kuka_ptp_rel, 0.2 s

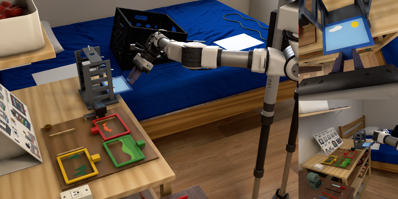R joints 52 92 104 67 125 86 -103, 451 -683 49, 64 -22 -73, -35 -94 -2, 23. Torso joints 603. Base. Camera 1382 549 878, -55 -65 -52, -74 67 -5

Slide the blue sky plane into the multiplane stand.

PTP_REL {A1 0.12, A2 -0.10, A3 0.02, A4 -0.95, A5 0.01, A6 -0.49, A7 0.65}
GRIP(0.0)
